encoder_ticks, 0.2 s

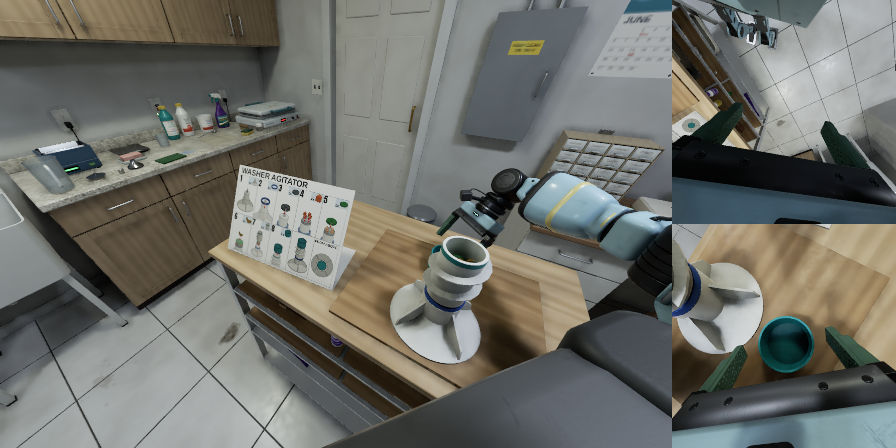R joints 87 68 -82 65 117 -83 89, 477 -497 119, 5 49 -87, 99 -11 0, 110. L joints 11 123 43 127 -37 98 -126, 227 286 424, 0 0 -100, 0 100 0, 110. Torso joints 505. Base. Head -17 37. Camera 113 -26 564, 76 -24 -60, -30 -96 0
3039,2826,1113,2787,3384,1103,3058,110,2178,3449,2538,3491,1623,3161,614,110,505,0,0,2048,1852,2471

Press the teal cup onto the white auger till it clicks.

3034,2825,1113,2786,3384,1109,3055,110,2178,3449,2538,3491,1623,3161,614,110,505,0,0,2048,1852,2471
